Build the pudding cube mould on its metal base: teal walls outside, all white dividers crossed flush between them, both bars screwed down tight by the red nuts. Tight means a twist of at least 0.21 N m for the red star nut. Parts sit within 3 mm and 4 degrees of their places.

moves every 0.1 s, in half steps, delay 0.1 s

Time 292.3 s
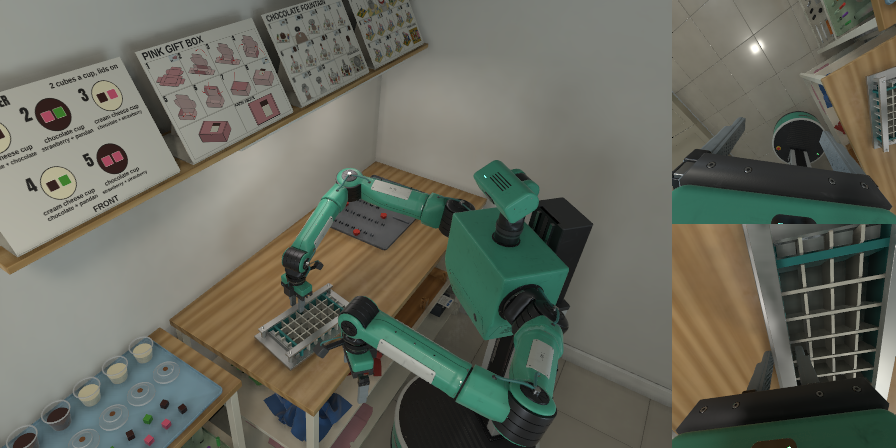C536 R475818564499600500572501430033e520739642 L521754442500600501475500597110e601713395

R503484502
R505458507
R516444525500498500500
R535446556500494500500
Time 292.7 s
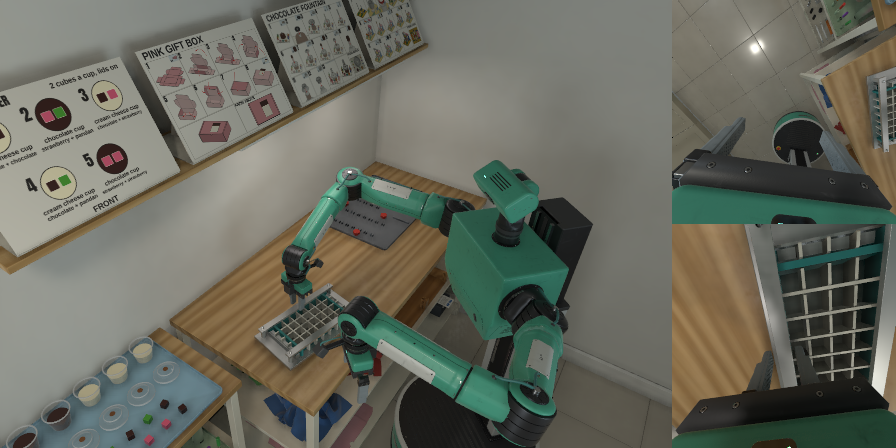C536 R475815564499600500572501430033e521737643 L521754442501600501475500597110e601713395

R549462580500490500508
R554480589500488500500
R556492593498490499500e562500583
R556498593500490497500e566502578
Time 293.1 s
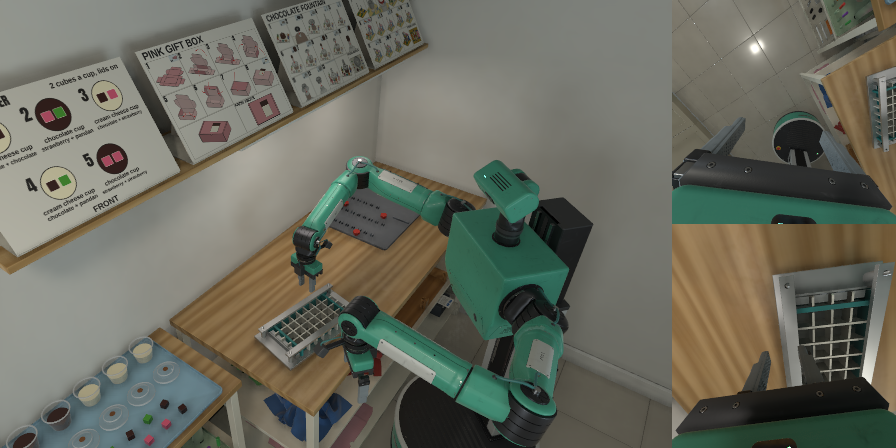C536 R484806580498600500576501435041e531734659 L521754442500600501475500597110e601713395

R555498592501488498500
R556498593501488498500
R556498590501490498500
R555498592500490500500
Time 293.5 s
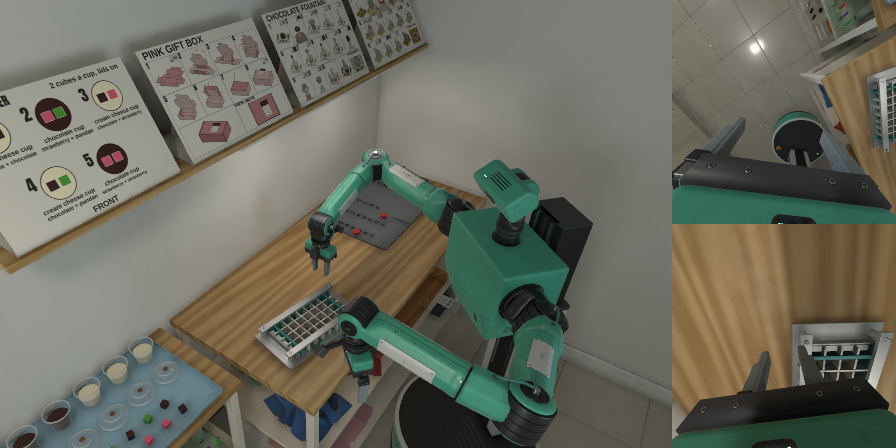C536 R495806601499600500581501442041e547736677 L521754442501600501475500597110e600713395

R555498592500488500500
R556498590501488498500
R556500590501490498500
R555500592500490500500
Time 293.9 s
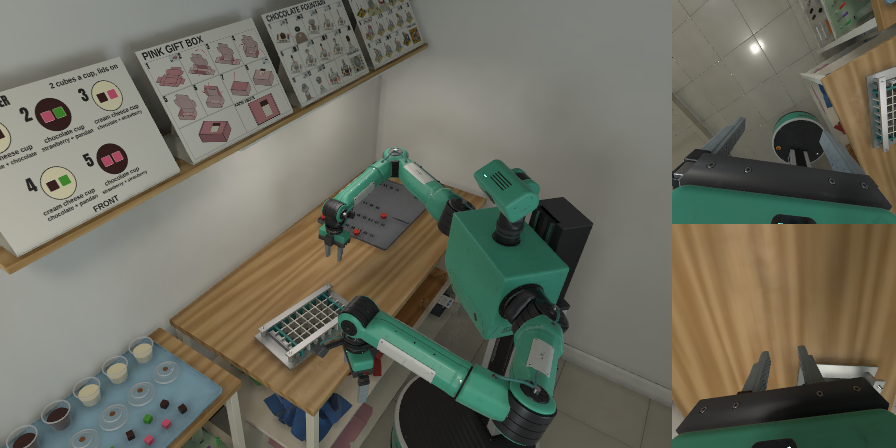C536 R507806621499600500586501449041e569742691 L521754442500600501475500597110e600713395

R556498593500488500500
R556498590500488500500
R554498589501490498500e600534516
R553498591501490498500e598538509
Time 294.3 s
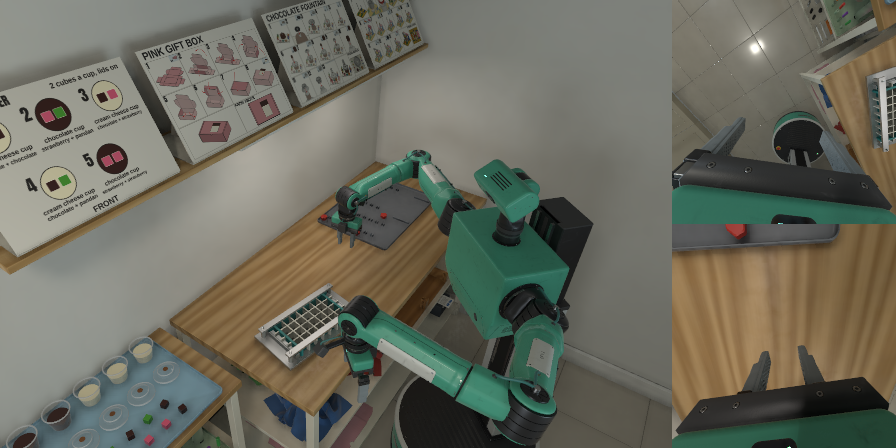C536 R519806642499600500590501457041e593748699 L521754442500600501475500597110e600713395

R551498590500490500500
R553498591500490500500
R555498592503488500500
R555498592502488501500e584522488
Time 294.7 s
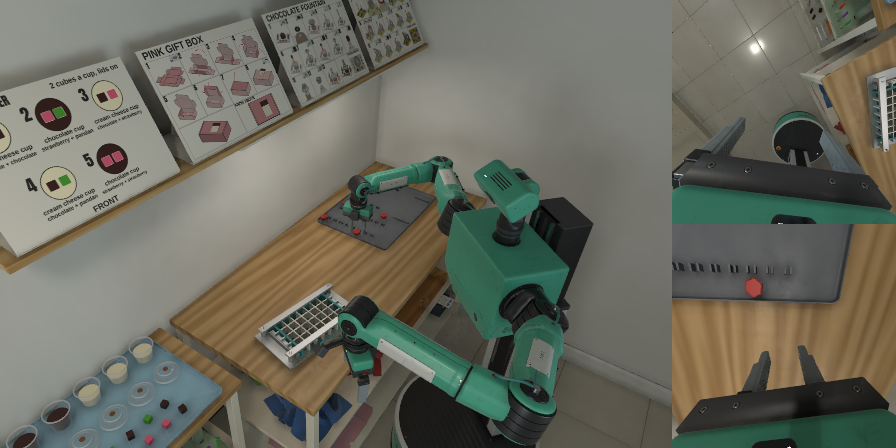C536 R530806663500600500593500464041e616755700 L521754442500600500475500597110e600713395

R555498592500490500500e574522485
R556500593501490498500e566514484
R553500591503490500500e561506485
R553498591502490501500e556504484
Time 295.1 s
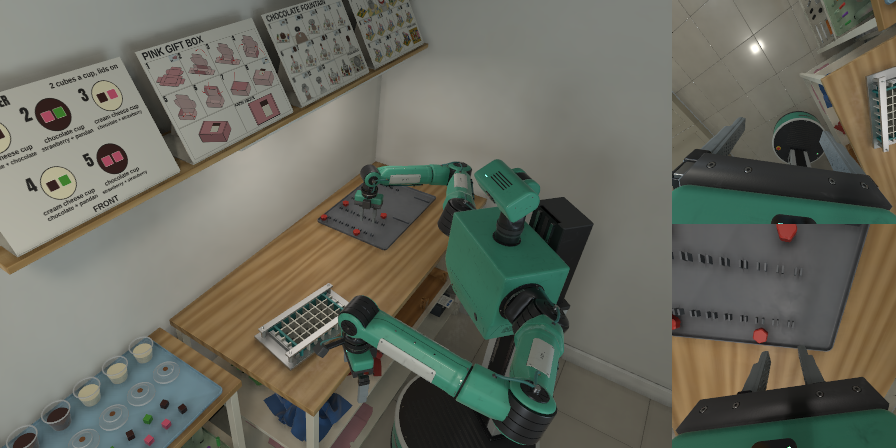C536 R542806684500600500596500472041e634759697 L521754442500600500475500597110e600713395

R555500592502488501500e549504483
R554506589502488501500e544502484
R551514584500490500500e534502486
R546522577501492498500e523502490
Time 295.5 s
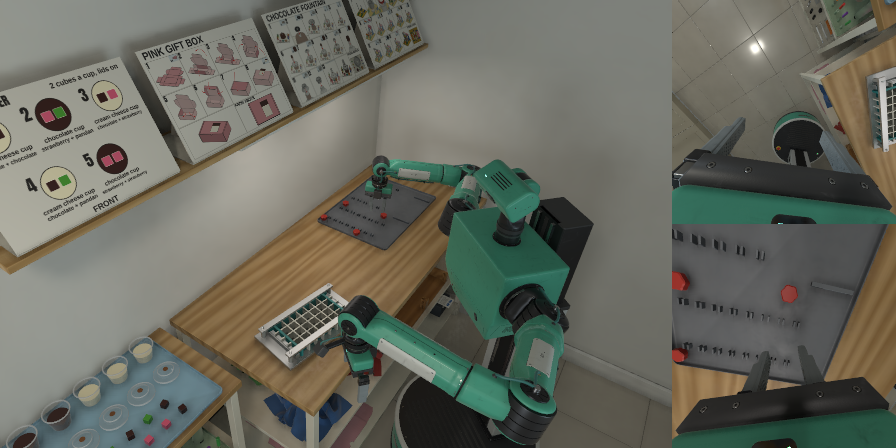C536 R553807704499600501598501480041e646760693 L521754442500600500475500597110e600713395

R537526563503494500500e519500492
R528528542503494500500e512502494
R517522524
R508516512
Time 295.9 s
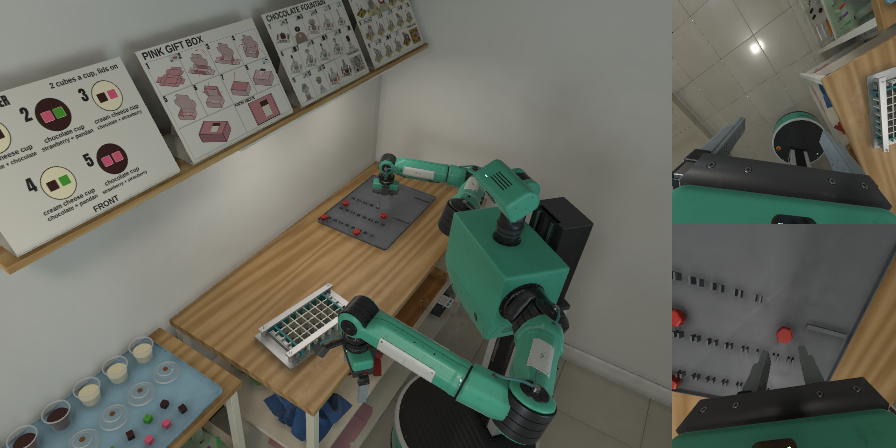C536 R561813718500600501599500486041e651761691 L521754442500600500475500597110e600713395

R506508505
hold
hold
R501498498
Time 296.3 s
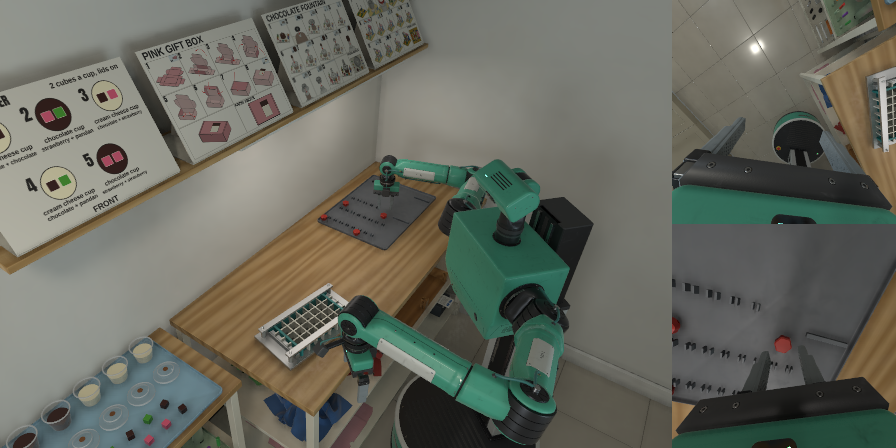C536 R562815720500600501599500486041e651761691 L521754442500600500475500597110e600713395

hold
hold
hold
R502496497
hold
R501498498
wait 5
R501512498
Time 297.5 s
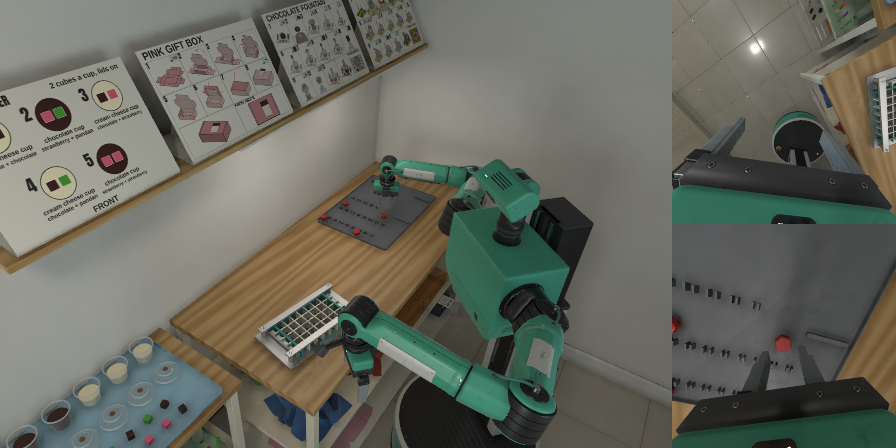C536 R562815720500600501599500486041e651761691 L521754442500600500475500597110e600713395

R501528498499498502500
R501536498e500516497
R501536498
R501528498
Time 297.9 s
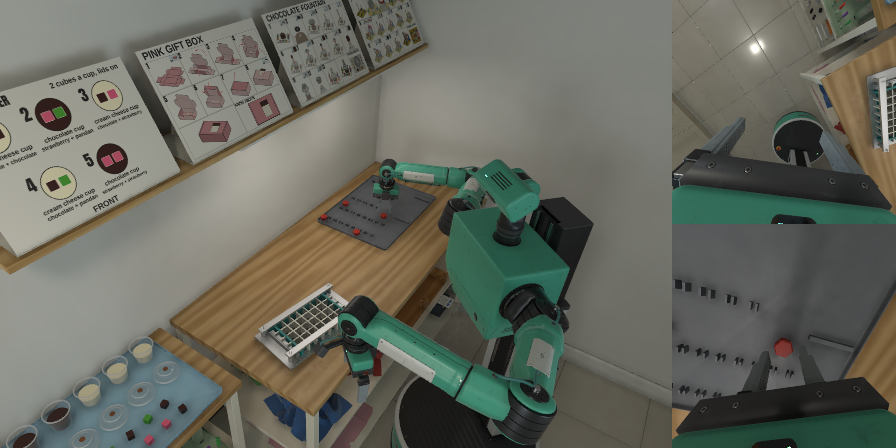C536 R562821720500600501599500487041e651763691 L521754442500600500475500597110e600713395

R501518498
R503508500
hold
hold
